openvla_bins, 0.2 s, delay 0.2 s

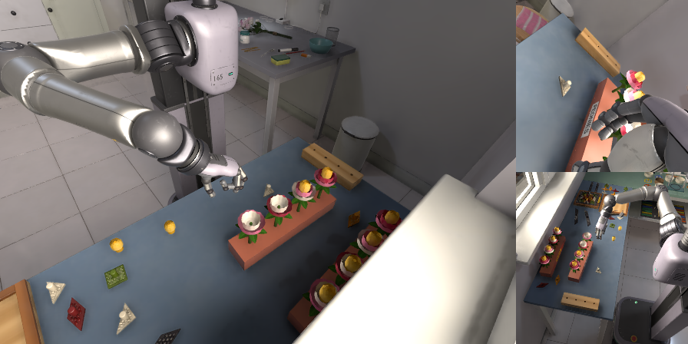R -73 37 540, -4 72 69, 91 -26 32, 36, tips 13 15 105, 20 63 105, 6 63 106, -8 34 55. Base. Camera 549, 6 -71 -70

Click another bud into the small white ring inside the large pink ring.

95 142 136 128 138 137 114 128 128 128 128 128 128 128 128 128 128 128 128 128 128 128
